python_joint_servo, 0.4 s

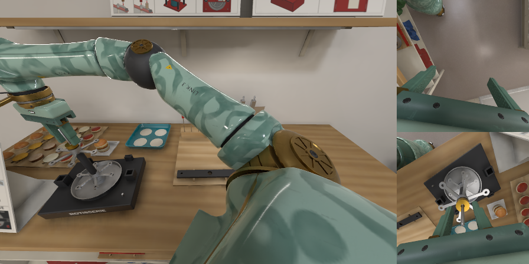R joints 117 13 -114 54 153 -107 143, 590 -132 1167, 0 1 -100, 95 31 0, 40. L joints 125 63 -97 50 149 -150 48, 450 601 1245, 0 0 -100, -1 100 0, 110. Torso joints 381. Base. Head -59 38. Camera 96 -74 1430, 40 -68 -61, -86 -51 0
right.servo_j([2.050, 0.224, -1.983, 0.950, 2.664, -1.875, 2.493])
right.gripper.move(0.040)
left.servo_j([2.173, 1.097, -1.689, 0.871, 2.597, -2.616, 0.835])
left.gripper.move(0.110)
torso.move(0.381)
base.move(0.000, 0.000, 0.000)
head.move(-1.033, 0.660)

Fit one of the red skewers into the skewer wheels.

right.servo_j([2.069, 0.232, -1.814, 0.860, 2.698, -2.132, 2.415])
left.servo_j([2.174, 1.098, -1.689, 0.875, 2.598, -2.616, 0.838])
head.move(-1.031, 0.660)
